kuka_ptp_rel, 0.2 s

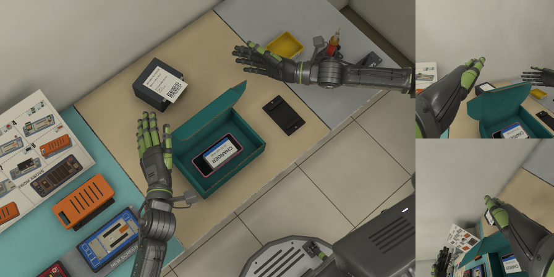R joints 86 63 -94 104 67 -4 130, 588 -155 245, 27 96 5, 89 -23 -40, 30, tips 55 104 74, 26 144 97, 4 154 102, -17 145 97, -39 123 85. L joints 68 60 -61 117 54 -31 73, 535 112 256, 28 -73 -62, -90 2 -44, 30, tips 55 -104 75, 27 -144 96, 5 -153 102, -18 -145 97, -39 -121 88. Torso joints 335. Base. Camera 158 295 1360, 29 -21 -93, -63 -78 -2

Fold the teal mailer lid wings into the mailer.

R: GRIP(29.6)
L: PTP_REL {A1 -1.78, A2 0.04, A3 1.40, A4 -1.38, A5 2.17, A6 1.01, A7 4.31}
L: GRIP(30.1)
